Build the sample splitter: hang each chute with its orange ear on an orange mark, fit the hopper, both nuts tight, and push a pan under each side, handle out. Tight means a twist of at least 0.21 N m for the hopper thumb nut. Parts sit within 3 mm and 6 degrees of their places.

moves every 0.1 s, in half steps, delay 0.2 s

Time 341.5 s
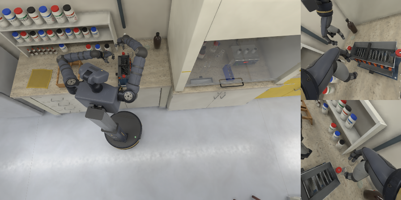C570 R428844517499600500439499579044t515517624i524576625m506576625r490540566l479539560e484763438 L404846479500600501435501424044t515483624i524424625m507424625r490460566l479461560e308813457

R439476497511494530500e514516502
R431468499515494537500e523524503
R429456499520498544500e528528503
R435440503523504546500e531528501
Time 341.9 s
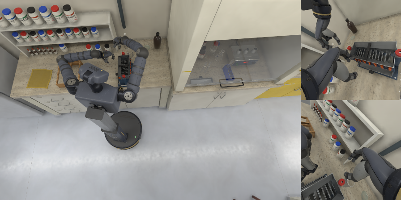C570 R418841517484599506437486576044t515517624i524576625m506576625r490540566l479539560e486765438 L404846479500600501435501424044t515483624i524424625m507424625r490460566l479461560e308813457

R446430507526512547500
R465422514525520546500e537538499
R486420517523530545500e537544499
R512424521517538538500e541546494
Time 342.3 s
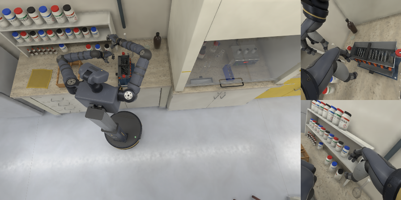C570 R402827519451583525452450572044t515517624i524576625m506576625r490540566l479539560e491770439 L404846479500600500435501424044t515483624i524424625m507424625r490460566l479461560e308813457

R538436520511546530500e541546492
R560454516504550523500e542548490
R575476505493552514500e539548489
R587496493482552504500e539542484
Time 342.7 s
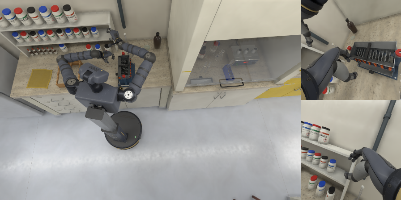C570 R406811524443566550489434575044t515517624i524576625m506576625r490540566l479539560e500779437 L404846479500600500435501424044t515483624i524424625m507424625r490460566l479461560e308813457

R591516478473546495500e537538481
R588530462466540487500e537536479
R583540446459532483500e533540481
R577544432455522479500e532534479
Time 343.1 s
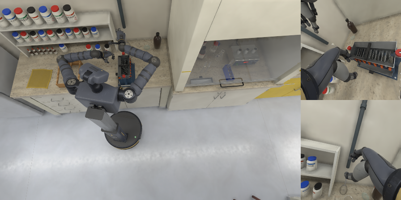C570 R425812522462573557518446582044t515517624i524576625m506576625r490540566l479539560e508788434 L404846479500600501435501424044t515483624i524424625m507424625r490460566l479461560e308813457

R570544422454514477500e529528478
R561540417456508476500e524526480
R552534417459502477500e520524482
R545528420461498478500e519518485
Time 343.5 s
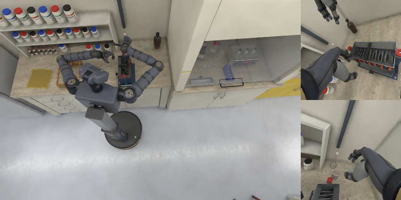C570 R442821506482592534525470592044t515517624i524576625m506576625r490540566l479539560e515796429 L404846479500600500435500424044t515483624i524424625m507424625r490460566l479461560e308813457

R538522430466494483500e515514484
R531516442472494486500e510514489
R523510454480494489500e508508490
R514506469485496491500e503504497
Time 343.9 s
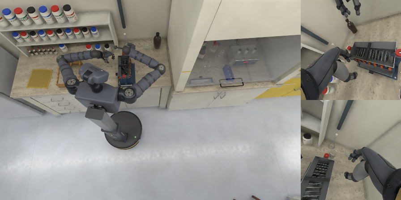C570 R451827490494599511521490597044t515517624i524576625m506576625r490540566l479539560e520800425 L404846479500600500435500424044t515483624i524424625m507424625r490460566l479461560e308813457

R506502484
hold
hold
hold
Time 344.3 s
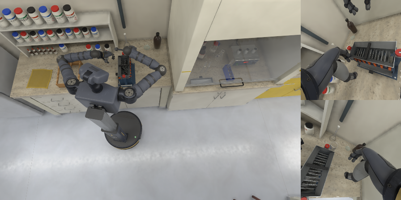C570 R455828482500600500518500598044t515517624i524576625m506576625r490540566l479539560e521802424 L404846479500600501435501424044t515483624i524424625m507424625r490460566l479461560e308814457

hold
B499500501
B497500506
B494500513
B490500521
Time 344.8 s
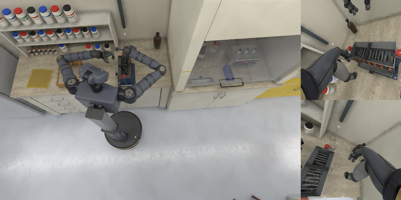C570 R455828483500600500518500598044t515517624i524576625m506576625r490540566l479539560e521801424 L404846479500600501435501424044t515483624i524424625m507424625r490460566l479461560e308813457

R495498498 L495498498 B486500529
L496498495500500500500 B482499537
L496498495 B479499544
B475499549
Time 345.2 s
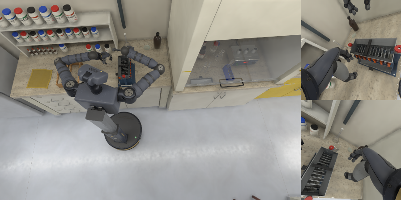C570 R448829482500600500513500599044t515517624i524576625m506576625r490540566l479539560e517801426 L397846475500600500440500420044t515483624i524424625m507424625r490460566l479461560e302813448

B472499554
B470498560
R498498496500498500500 B468498566
B465498570
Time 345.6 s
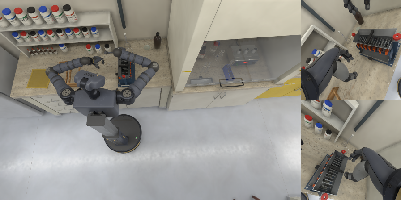C570 R429829477500600500498500600044t515517624i524576625m506576625r490540566l479539560e505801432 L379846463500600500451500413044t515483624i524424625m507424625r490460566l479461560e290813422

B463497574
B461497578
L500498496 B460497580
L501498497 B459497581
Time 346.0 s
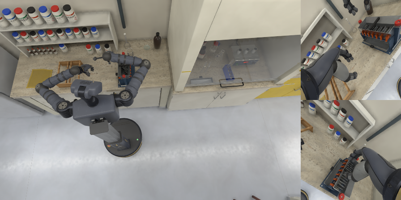C570 R402829465500600500477500597044t515517624i524576625m506576625r490540566l479539560e487801437 L357846441500600500471500404044t515483624i524424625m507424625r490460566l479461560e278813383

B458497584
B457496585
L502500499 B457496586
B457496584
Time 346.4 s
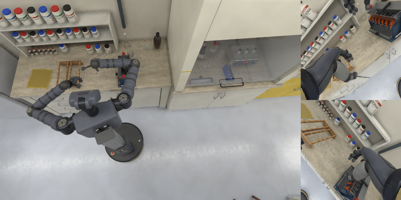C570 R376828444500600500454500589044t515517624i524576625m506576625r490540566l479539560e465801438 L337846410500600500495500400044t515483624i524424625m507424625r490460566l479461560e275813335

R502500499 B458496581
B459497581
B460497579
B462497576
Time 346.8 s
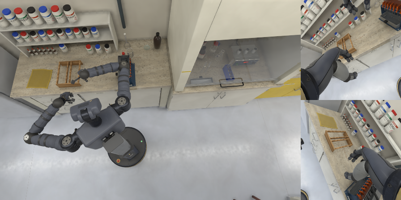C570 R354828416500600500433500574044t515517624i524576625m506576625r490540566l479539560e442801432 L326846373500600500520500402044t515483624i524424625m507424625r490460566l479461560e285813284

B464497573
B466497568
L501500502 B468497563
B470498558
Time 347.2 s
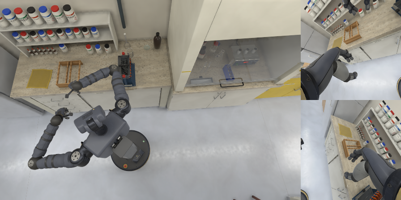C570 R342828387500600500418500557044t515517624i524576625m506576625r490540566l479539560e423801423 L324846339500600500542500409044t515483624i524424625m507424625r490460566l479461560e304813243

R502500504 B473498551
B476498546
L500500504 B480498540
R499500503 B483499533
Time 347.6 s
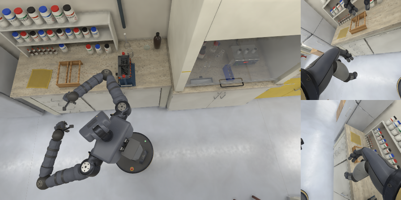C570 R337828363500600500409500541044t515517624i524576625m506576625r490540566l479539560e410801413 L328846312500600500558500418044t515483624i524424625m507424625r490460566l479461560e326813214

B487499526
R500502504 B491499520
L500500504 B494499514
R500502504500502500500
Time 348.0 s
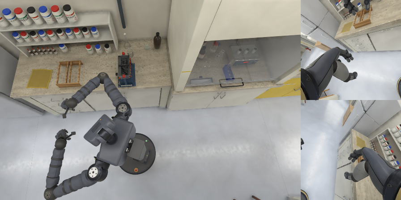C570 R336828349500600500405500532044t515517624i524576625m506576625r490540566l479539560e405801406 L333846298500600500566500425044t515483624i524424625m507424625r490460566l479461560e340813200

hold
hold
R498500501
hold
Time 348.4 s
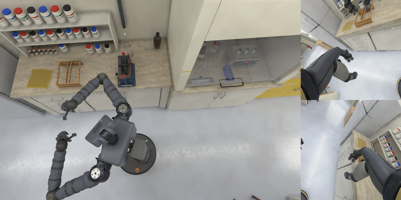C570 R337828347500600500405500530044t515517624i524576625m506576625r490540566l479539560e404802405 L334846295500600500567500426044t515483624i524424625m507424625r490460566l479461560e343813198

hold
hold
hold
hold
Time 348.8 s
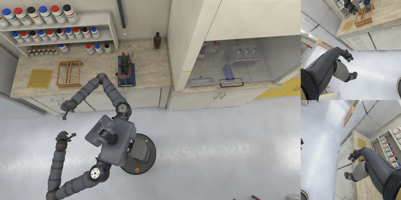C570 R336829347500600500405500530044t515517624i524576625m506576625r490540566l479539560e403802405 L333846295500600500567500426044t515483624i524424625m507424625r490460566l479461560e343813197

B500500500
B498500500
B495500501
B490500502
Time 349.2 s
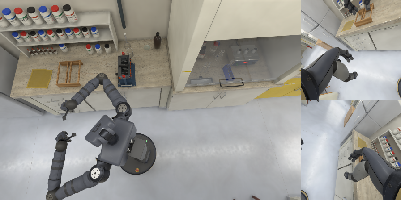C570 R336828346500600500405500530044t515517624i524576625m506576625r490540566l479539560e403801405 L334846295500600500568500426044t515483624i524424625m507424625r490460566l479461560e343813197

B486500502
B482500502
B479500502
B475500503
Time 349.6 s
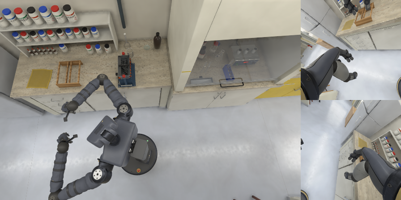C570 R339829343500600500404500529044t515517624i524576625m506576625r490540566l479539560e405801403 L337846292500600500569500427044t515483624i524424625m507424625r490460566l479461560e348813195

B471500504
B468500505
B464500506
B461500507
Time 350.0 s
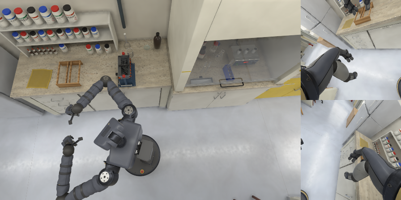C570 R347829338500600500404500527044t515517624i524576625m506576625r490540566l479539560e412801399 L346846287500600500570500429044t515483624i524424625m507424625r490460566l479461560e360813189

B457500508
B454501509
B450501511
B448500514
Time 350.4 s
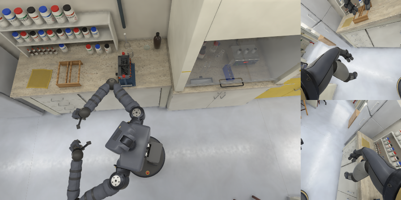C570 R363829329500600500403500523044t515517624i524576625m506576625r490540566l479539560e424801393 L364846278500600500573500431044t515483624i524424625m507424625r490460566l479461560e379813182

B445500517
B442500517
B439500518
B437500520
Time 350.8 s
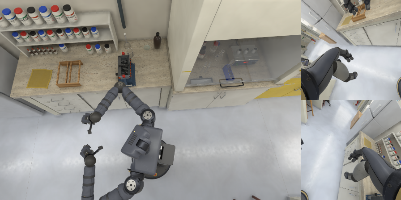C570 R383829320500600500402500519044t515517624i524576625m506576625r490540566l479539560e441801386 L387846268500600500575500434044t515483624i524424625m507424625r490460566l479461560e404813173

B435500520
B433499521
B431499523
B429499522
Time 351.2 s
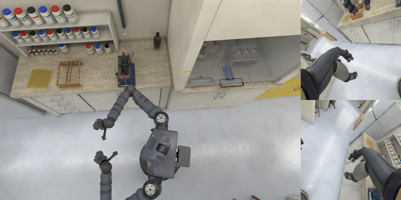C570 R404829310500600500401500515044t515517624i524576625m506576625r490540566l479539560e461801378 L410846259500600500578500438044t515483624i524424625m507424625r490460566l479461560e435813164

B427499521
B426499522
L503498501 B425499523
B424499523
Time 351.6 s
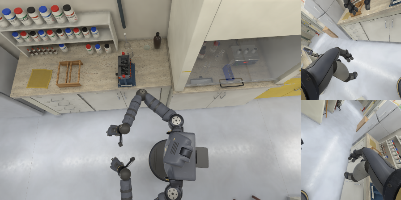C570 R432829298500600500400500508044t515517624i524576625m506576625r490540566l479539560e484801370 L440846247500600500582500443044t515483624i524424625m507424625r490460566l479461560e472813155

B423498524
B423498524
B423498522
B423499521
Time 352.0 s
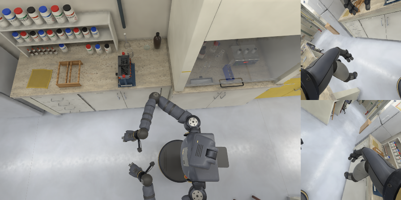C570 R462828288500600500400500501044t515517624i524576625m506576625r490540566l479539560e509801363 L474846238500600500586500449044t515483624i524424625m507424625r490460566l479461560e512813147

R501500502 B422498522
B422498523
B423498522
B424499521
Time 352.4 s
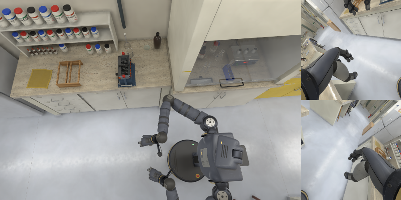C570 R497829279500600500400500494044t515517624i524576625m506576625r490540566l479539560e535801358 L513846230500600500590500456044t515483624i524424625m507424625r490460566l479461560e552813143

B425498522
B426498522
B428498521
B429499519
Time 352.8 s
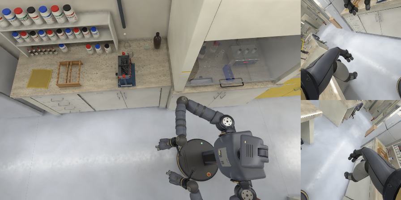C570 R528828273500600500401500487044t515517624i524576625m506576625r490540566l479539560e561801354 L548846225500600500592500462044t515483624i524424625m507424625r490460566l479461560e593813141

B430499519
B432499520
B435499520
B437499519
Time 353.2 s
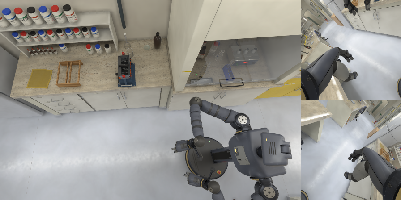C570 R558828270500600500402500481044t515517624i524576625m506576625r490540566l479539560e586801353 L580846223500600500594500467044t515483624i524424625m507424625r490460566l479461560e630813142

B439499518
B441499517
B444499516
R499500503 B447499515
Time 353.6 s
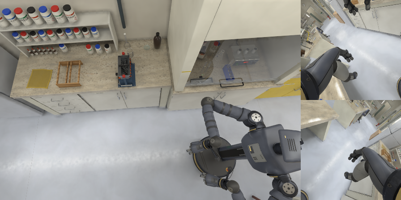C570 R584828268500600500403500476044t515517624i524576625m506576625r490540566l479539560e608801353 L609846223500600500596500473044t515483624i524424625m507424625r490460566l479461560e664813145

B451499515
B454499513
L496502500 B457499512
B460499511
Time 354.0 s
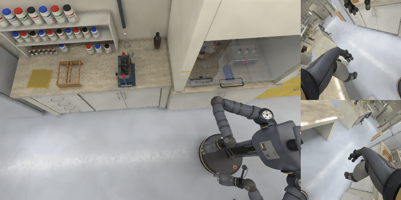C570 R606828268500600500404500471044t515517624i524576625m506576625r490540566l479539560e626801354 L633846224499600500597500477044t515483624i524424625m507424625r490460566l479461560e692813148

B463499510
B467499508
B470499507
B474500506
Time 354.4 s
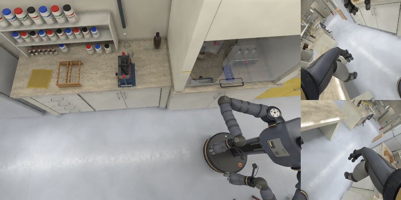C570 R620828268500600500405500468044t515517624i524576625m506576625r490540566l479539560e640802355 L648846225500600500598500480044t515483624i524424625m507424625r490460566l479461560e714813152

B478500505
B483500505
B486500506
B490500504
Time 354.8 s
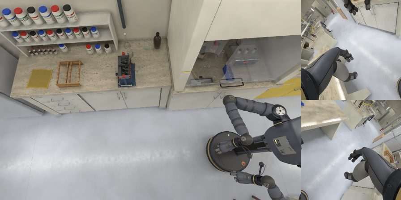C570 R632828270500600500406500466044t515517624i524576625m506576625r490540566l479539560e649802357 L661846227500600500598500482044t515483624i524424625m507424625r490460566l479461560e727813155

B494500503
hold
hold
B500500500
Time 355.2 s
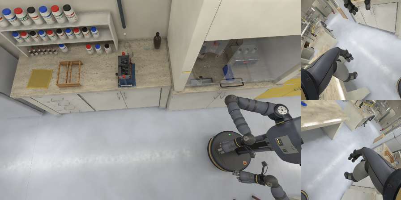C570 R636828270500600500406500466044t515517624i524576625m506576625r490540566l479539560e653802357 L665846228500600500599500483044t515483624i524424625m507424625r490460566l479461560e732813157

B500500497
B500500490
B500500479
B500500468
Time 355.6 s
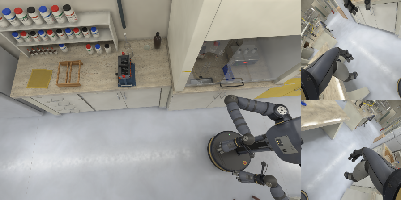C570 R635829271500600500406500466044t515517624i524576625m506576625r490540566l479539560e653802357 L664846228500600500598500482044t515483624i524424625m507424625r490460566l479461560e732813157

R498500505 L498500505 B500500458
B500500450
R500500504 B500500442
B500500435
